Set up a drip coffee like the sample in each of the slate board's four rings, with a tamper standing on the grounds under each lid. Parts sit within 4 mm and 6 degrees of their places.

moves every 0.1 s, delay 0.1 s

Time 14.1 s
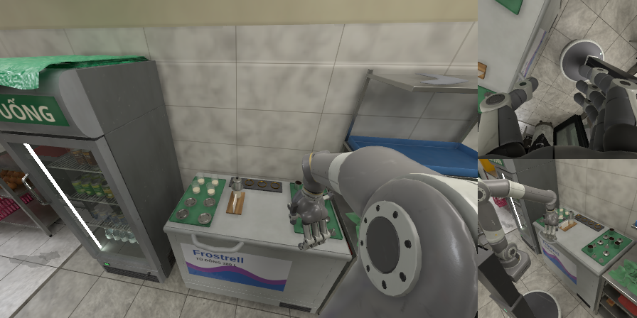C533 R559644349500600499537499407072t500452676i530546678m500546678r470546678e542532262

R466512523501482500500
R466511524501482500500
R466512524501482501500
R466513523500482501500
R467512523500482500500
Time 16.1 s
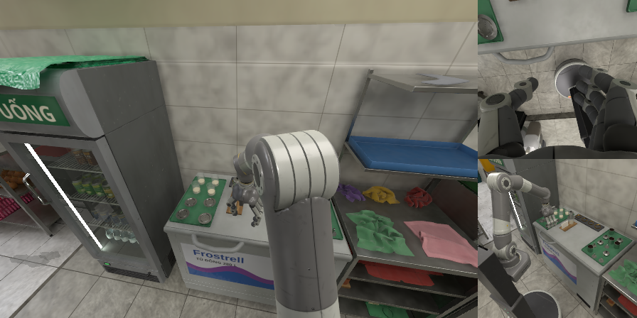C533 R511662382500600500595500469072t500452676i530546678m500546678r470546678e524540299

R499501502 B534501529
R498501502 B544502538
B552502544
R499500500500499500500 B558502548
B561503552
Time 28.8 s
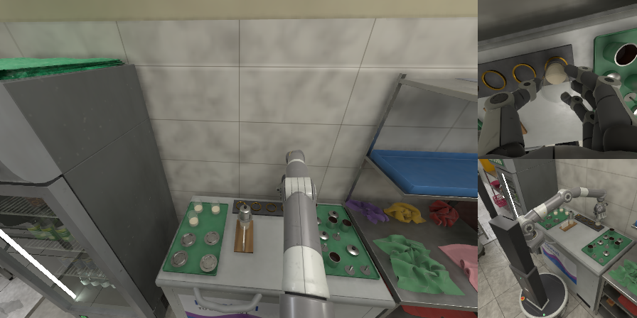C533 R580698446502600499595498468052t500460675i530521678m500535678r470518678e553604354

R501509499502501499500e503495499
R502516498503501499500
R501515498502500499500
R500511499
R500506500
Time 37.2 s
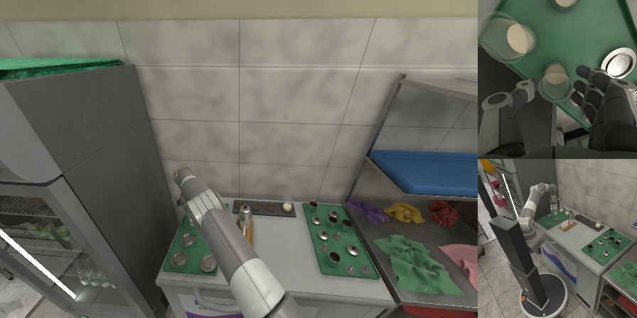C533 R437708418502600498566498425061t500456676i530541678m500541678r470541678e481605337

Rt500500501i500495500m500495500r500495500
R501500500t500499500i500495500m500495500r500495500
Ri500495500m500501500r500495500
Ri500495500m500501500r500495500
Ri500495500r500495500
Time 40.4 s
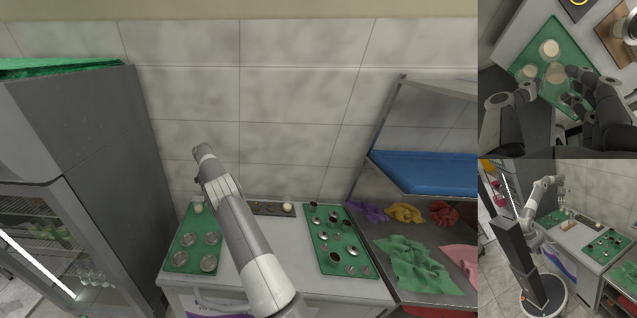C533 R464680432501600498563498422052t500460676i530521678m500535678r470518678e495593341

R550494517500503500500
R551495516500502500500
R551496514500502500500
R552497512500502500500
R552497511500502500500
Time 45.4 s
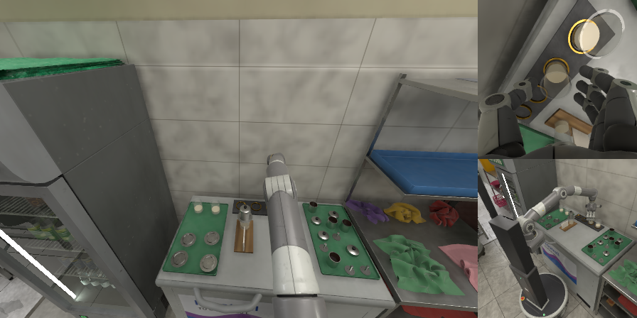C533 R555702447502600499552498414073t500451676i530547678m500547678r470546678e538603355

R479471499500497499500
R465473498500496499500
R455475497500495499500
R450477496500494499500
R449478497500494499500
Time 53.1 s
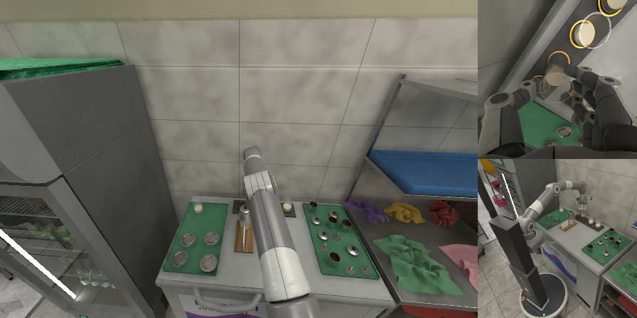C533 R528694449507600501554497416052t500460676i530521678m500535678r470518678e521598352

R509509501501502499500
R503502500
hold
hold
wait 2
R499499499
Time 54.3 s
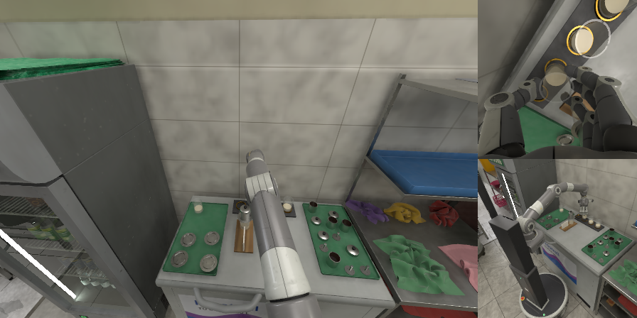C533 R531698449508600502552497415052t500460676i530521678m500535678r470518678e523601353

R500503499501500499500
R500508498503500498500
R500511498
R499512499501500499500
R500511500
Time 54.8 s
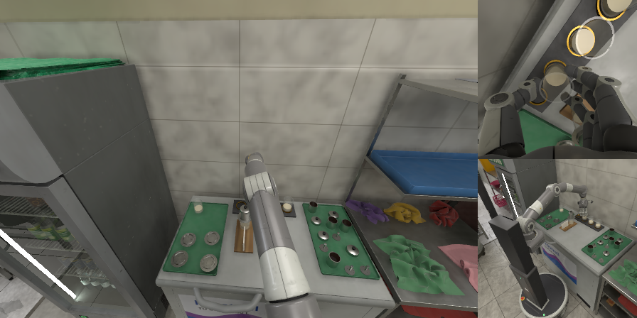C533 R531702449510599504552499415052t500460676i530521678m500535678r470518678e522599353

R500509500
R501504499
R500500499
hold
hold
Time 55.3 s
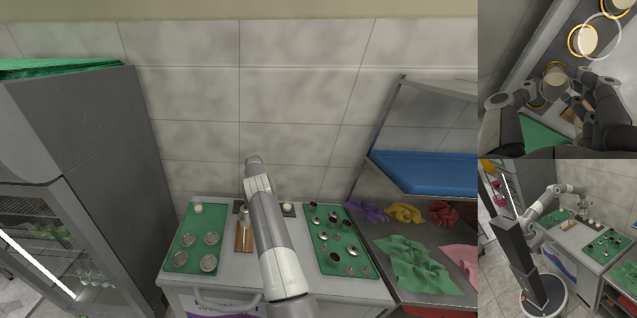C533 R531705449510599504552499414052t500460676i530521678m500535678r470518678e521601353

R501501500t500515497i500492497m500492498r500493498
R500501500t500505499i500497499m500497499r500498499
Rt500499500i500501500m500501500r500501500
Rt500498500i500502500m500502500r500502500
Rt500497500i500503500m500503500r500503500
Rt500496500i500505500m500504500r500505500
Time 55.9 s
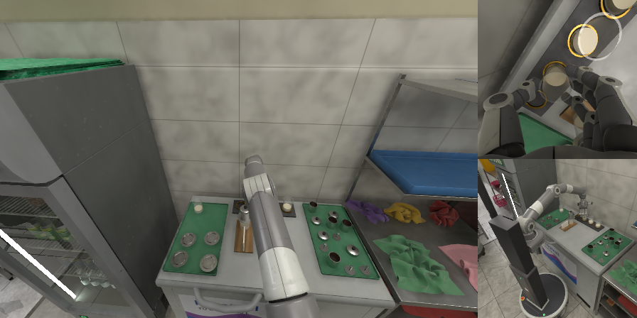C533 R531705449510599504552499415056t500457676i530522678m500537678r470520678e521601353

Rt500488500i500522500m500512500r500518500
Rt500487500i500526499m500510500r500525500
R500499500t500492500i500519500m500506500
Rt500499500i500508500
R501498500t500504500
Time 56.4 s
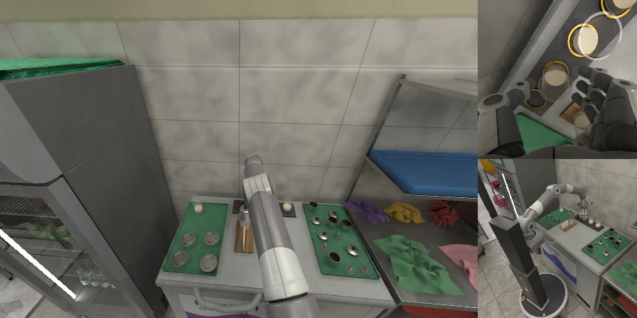C533 R531705449510599504552499415078t500446676i530546678m500547678r470544678e521601353

R501488500t500505500
R498477500500499500500
R490471499500496500500
R480469498500493499500
R466470498501489499500t500501500
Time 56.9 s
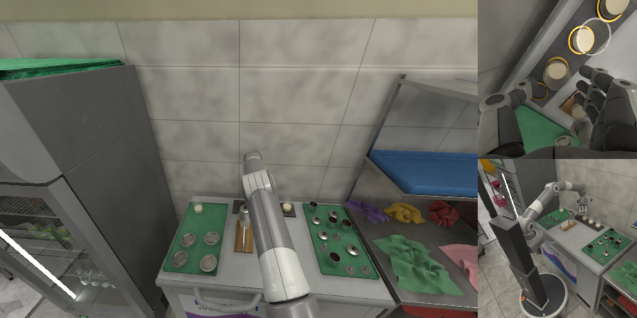C533 R528695448510599505555499417073t500450676i530547678m500547678r470546678e520596352

R456473498501485498500
R451479497501483498500e482488490
R449485497501482498500
R449494497501481498500
R447503496501481499500
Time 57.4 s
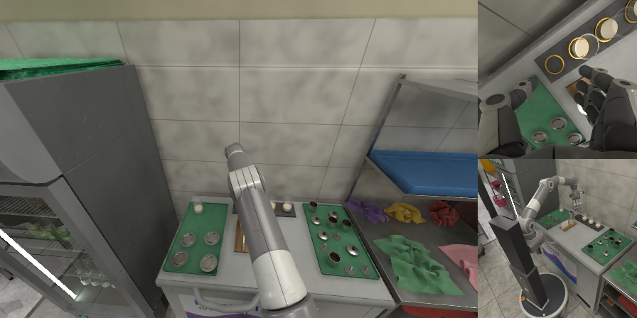C533 R503683447511599511578498438073t500451676i530547678m500547678r470546678e510588346

R447508497502482499500
R447509497502482499500
R448509496502481499500
R448509497503481499500
R448511496503481500500
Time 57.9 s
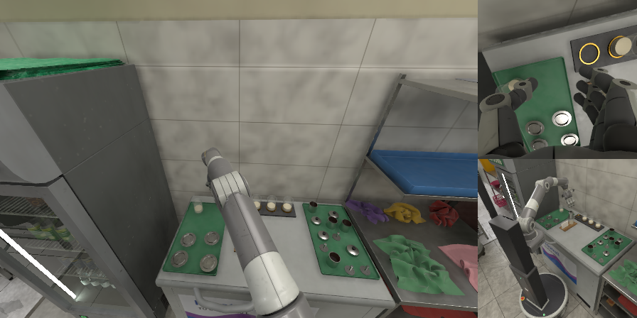C533 R473688445508598518595497470073t500451676i530547678m500547678r470546678e499592343

R448511497502482500500
R448511497502482500500
R450512497503482500500
R460509497502486500500
R472506498501490501500
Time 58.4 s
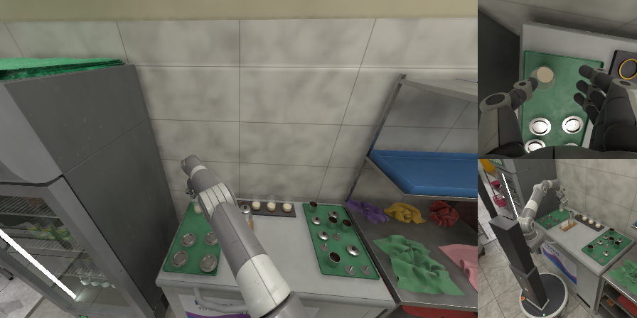C533 R445694442502597523600497504073t500451676i530547678m500547678r470546678e489602341

R487503501
hold
R501500500
R500500499
R499500499500499500500
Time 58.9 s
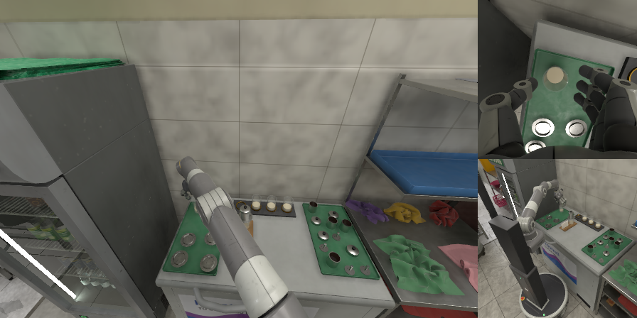C533 R440695442500597524599497510073t500451676i530547678m500547678r470546678e487607341

hold
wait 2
R501500501
R502507501
R502519501
R501528501
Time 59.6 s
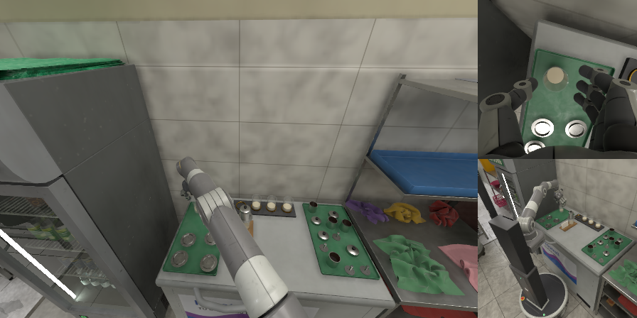C533 R440696443500597524599497511073t500451676i530547678m500547678r470546678e487608342

R500528501
R500520500
R500509500
R500501500
hold
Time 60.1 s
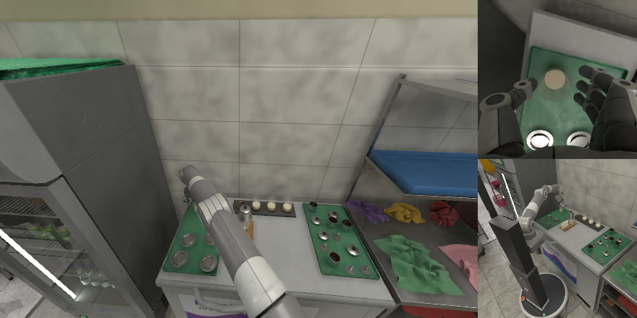C533 R440708443500597524599497511073t500451676i530547678m500547678r470546678e486615343

hold
Rt500505500i500495500m500495500r500495500
hold
Rt500505500i500495500m500495500
R499500500t500505500i500495500m500495500r500495500
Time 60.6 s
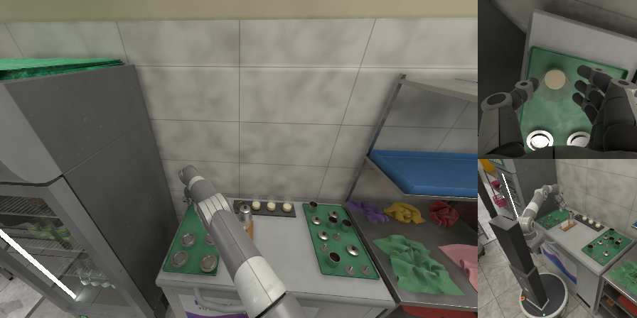C533 R440708443500597524599497511066t500454676i530543678m500543678r470543678e486615343

Rt500505500i500495500m500495500r500495500
Rt500505500i500495500m500495500r500495500
R501500500t500501500i500495500m500495500r500495500
Rt500499500i500494500m500495500r500495500
R501499500i500494500m500500501r500495500
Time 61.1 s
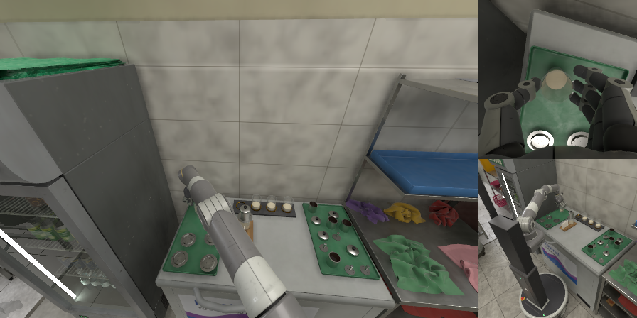C533 R440708443500597524599497511056t500458676i530537678m500537678r470536678e486615343

Ri500494500m500501500r500495500
Ri500494500r500495500
Ri500494500r500495501
Ri500494500r500495500
Ri500494500r500495500
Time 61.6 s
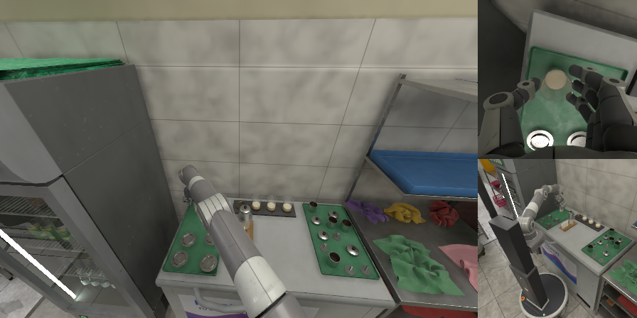C533 R440708443500597524599497511057t500457676i530528678m500538678r470529678e486615343

Ri500494500r500494500
Ri500494500r500495500
Ri500494500r500495500
R499500499i500499500r500494500
Rr500494500
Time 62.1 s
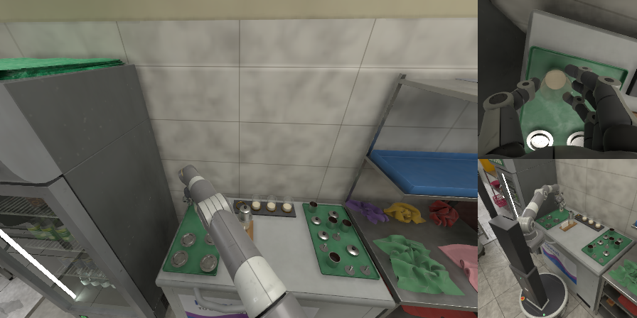C533 R440708443500597524599497511058t500457676i530521679m500538678r470522678e486615343

R500500500t500504499i500496498m500498499r500498499
Rt500512498i500492497m500494499r500496498
Rt500519496i500489497m500491499r500493497
Rt500521495i500489496m500491498r500491496
Ri500488496m500491498r500489496
Rt500520495
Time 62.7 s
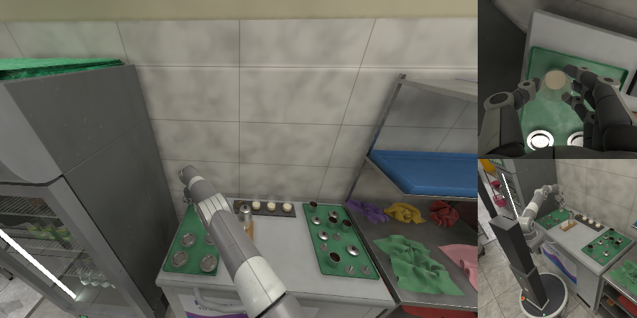C533 R440708443500597524599497511053t500459676i530520678m500535678r470520678e486615343

hold
R501499500
R501497500
R501493500
R503486500500499500500
R509481501500497500500
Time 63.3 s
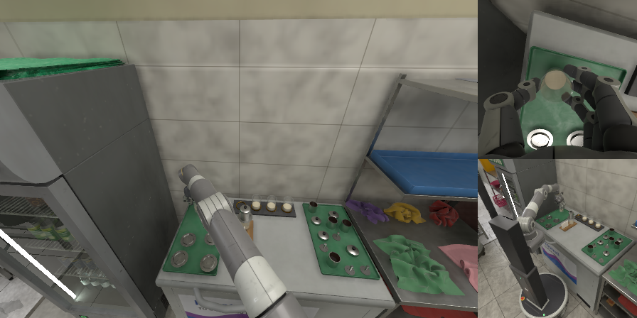C533 R440706443500597524599497512052t500459676i530519678m500534677r470520678e486613342

R521483502500493500500
R533488504500488500500e525467504
R542492505500485500500
R546494505500483500500
R548495504500483501500
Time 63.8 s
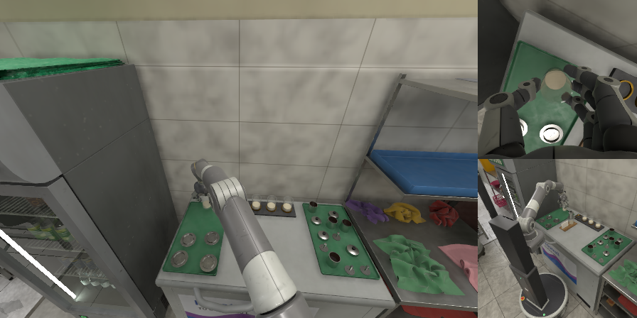C533 R456699445495597524595497532052t500459676i530519678m500534677r470520678e496598344

R548496505499483501500
R549496506499482500500
R549498506500482500500
R548498506500483500500
R549499506499483500500
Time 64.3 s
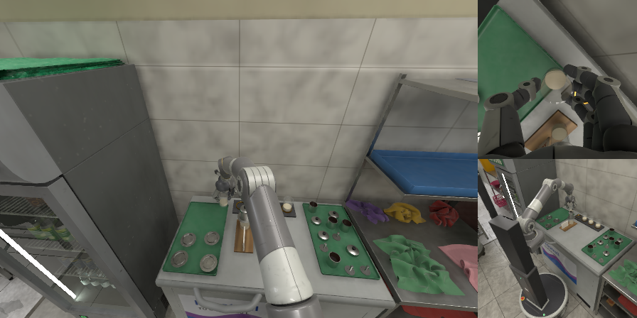C533 R483698448487597521578497562052t500459675i530519678m500534677r470520678e517589348

R549499506499483500500
R546500505500484500500
R536501504500487500500
R524502503500491500500
R512502501
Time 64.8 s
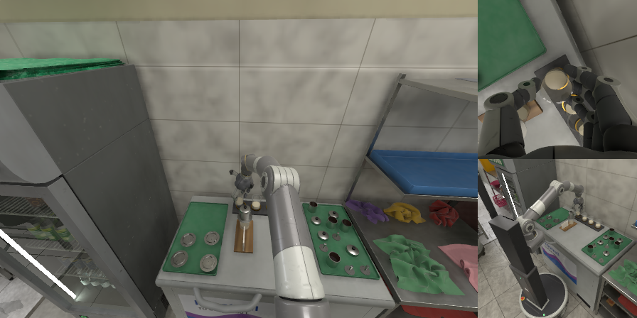C533 R506698451482597516557497582052t500459675i530519678m500534677r470520678e535591351

R503500500500499500500
hold
hold
R501500500
hold
hold
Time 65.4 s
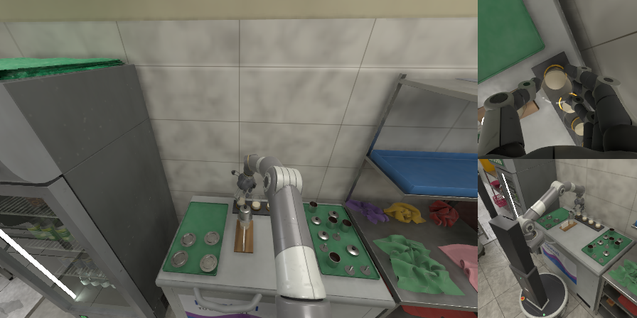C533 R508698451481597516555497583052t500459675i530519678m500534677r470520678e538592351

R501500500
R500500500
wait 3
R500508500
R499516500500500501500
R499517500i500489497m500490498r500490497
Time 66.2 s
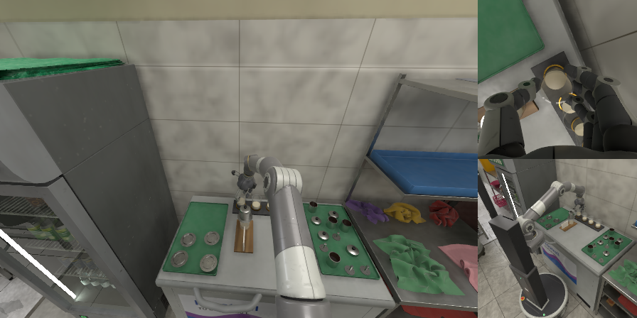C533 R508700452481597516556497583052t500459675i530519678m500534677r470520678e538593352

R500511500
hold
R500501499
hold
hold
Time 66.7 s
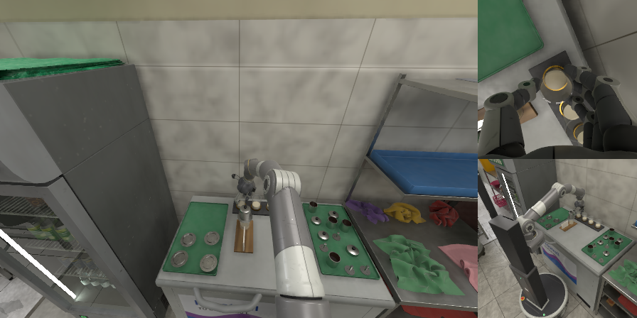C533 R508705451480597516556498583052t500459675i530519678m500534677r470520678e538596353

R500500500t500510498i500494498m500495499r500495498
Rt500500499i500499500m500499500r500499500
Rt500498500i500502500m500502500r500502500
Rt500498500i500503500m500503500r500503500
Rt500497500i500504500m500504500r500504500
R501500500t500493500i500512500m500508500r500513500
Rt500487500i500528498m500512500r500527499
Rt500491500i500525499m500508500r500522500
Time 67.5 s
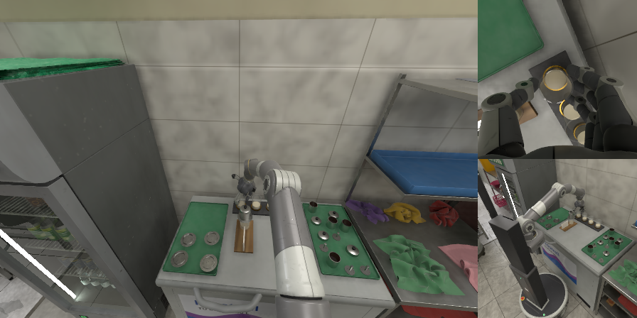C533 R508705451480597516556498583064t500453675i530527679m500541678r470528678e538596353

R500500500t500497500i500515499m500504500r500514500
Rt500503500i500504500
R500495500t500505500
R500485500
R497476497499500500500
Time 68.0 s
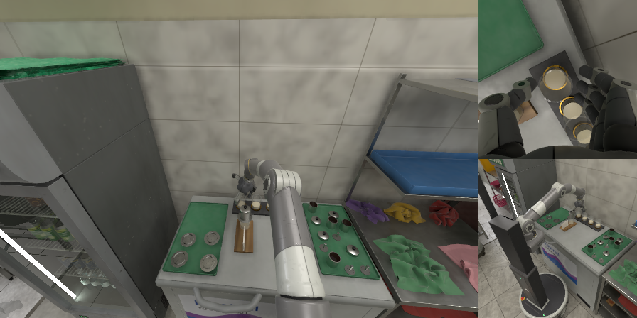C533 R508704451480597516556498583074t500450676i530547678m500547678r470546678e538595353

R493471493e500483493
R484474487498500499500
R474483477496500499500
R465491471495500499500
R462497468495500499500
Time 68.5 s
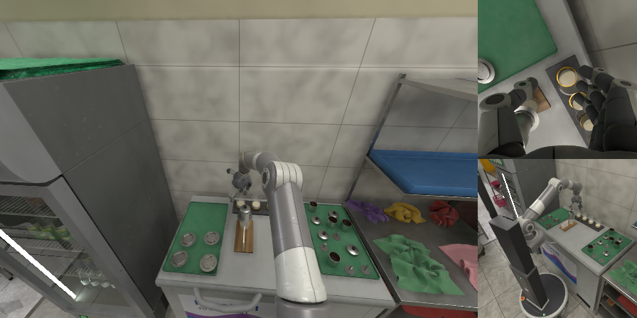C533 R499691443481598512556501583072t500451676i530547678m500547678r470547678e535585348

R462501467495499499500
R463506467495499498500
R463510468494500498500
R462512468494500499500
R462513467495500499500
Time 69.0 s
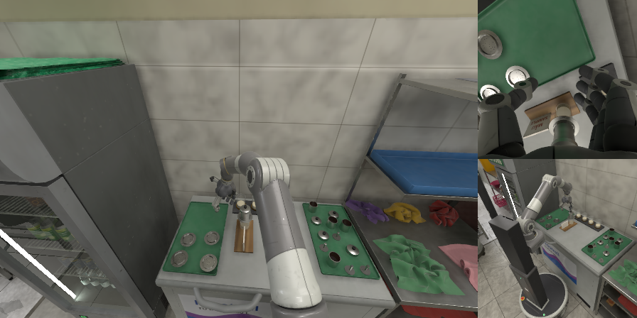C533 R479694425484599503556507583072t500451676i530547678m500547678r470547678e524578344

R463513467495499499500
R462513467495499499500
R462514468495499499500e481504498
R463514468495499499500e481506498
R463514468495500499500e479508498
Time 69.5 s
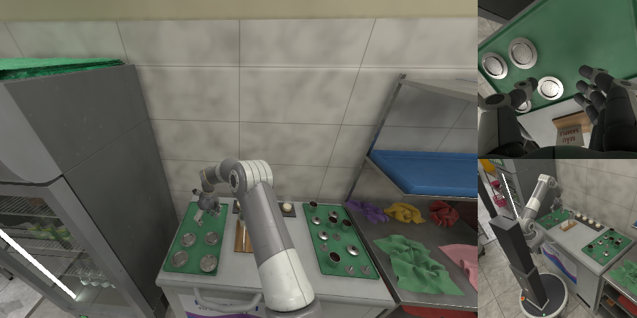C533 R458702406486599493555513583072t500451676i530547678m500547678r470547678e513579341

R464515469495500499500
R464515469496499499500
R469513473496499499500
R477509480
R487506488498500500500
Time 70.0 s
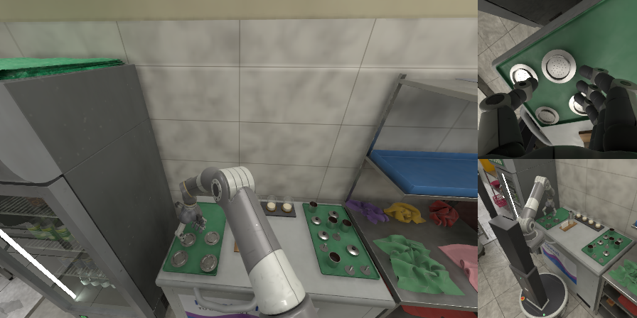C533 R439710390489598485554518582072t500451676i530547678m500547678r470547678e501584339

R496502496499500500500
R499500500
R500500500
hold
R500506501t500496500i500504500m500504500r500504500
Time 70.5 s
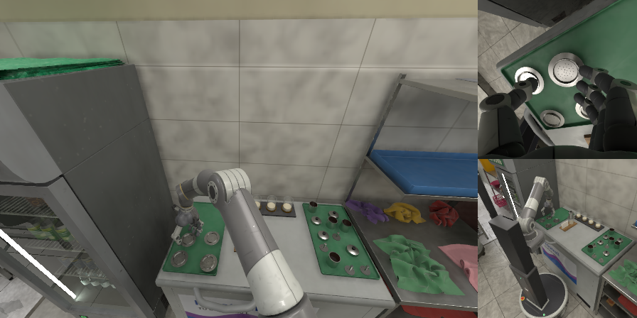C533 R437711387489598484555519582072t500451676i530547678m500547678r470547678e498585339

R500516502
R500521501
R500517501
R501510500
hold
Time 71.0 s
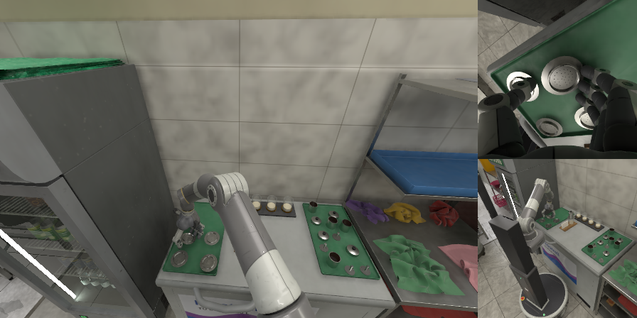C533 R437719388489598484555519582079t500448676i530550678m500550678r470550678e497590341

R500502500
hold
Ri500500501m500500501
Rt500507500
Ri500496500m500496500
R500502499i500495500m500495500
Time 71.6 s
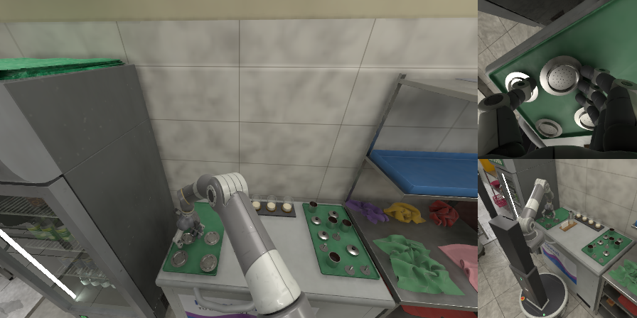C533 R437719388489598485555518582077t500450676i530550678m500550678r470550678e496591341

Rt500506500i500496500m500496500
Rt500506500i500497500m500497500
Ri500498500
Rt500505500i500497500m500498500
R499502499
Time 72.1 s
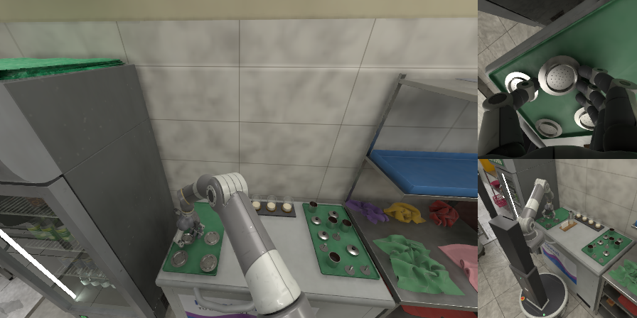C533 R437719388490598485555518582067t500456676i530546678m500546678r470550678e496591341

Rm500497500
R500502500
Rt500503500
R500502499
hold
R500500500
R501497500
R502490500
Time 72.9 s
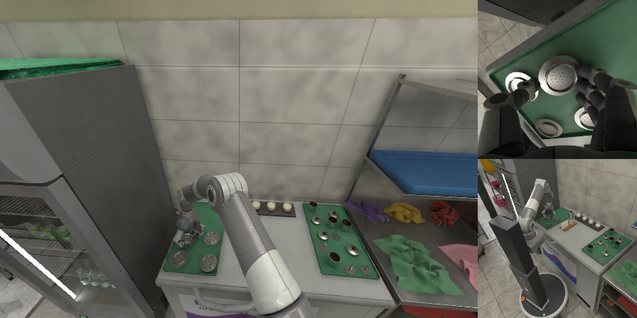C533 R437719388490598485555518582066t500457676i530545678m500546678r470550678e496590341

R505479501i500497500m500496500
R514470505501500499500
R526465510i500496500
R534463512501500499500
R537464513502500498500
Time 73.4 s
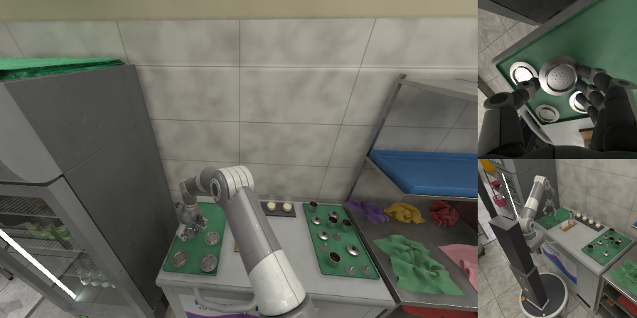C533 R443707391490598486555517582065t500457676i530544678m500545678r470551678e502581338

R537464513502500498500e522476492
R537465512502499498500e523478492
R538465513502499498500
R538465514502500498500
R538465514502500498500
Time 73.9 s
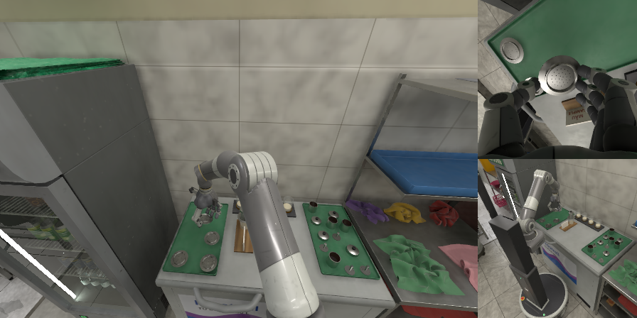C533 R464687398493599491555512583065t500457676i530544678m500545678r470551678e514567333

R539466514501500498500
R541471515502500498500
R544480516502500497500
R546489516502500497500
R548496517503500498500
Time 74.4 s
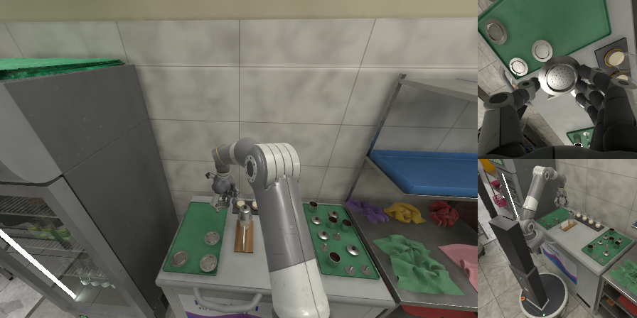C533 R487670407496600495555506583065t500457676i530544678m500545678r470551678e523559328

R550499518503500498500
R551499518503500497500
R550500518503501497500
R550500518503501497500
R549501517503500498500
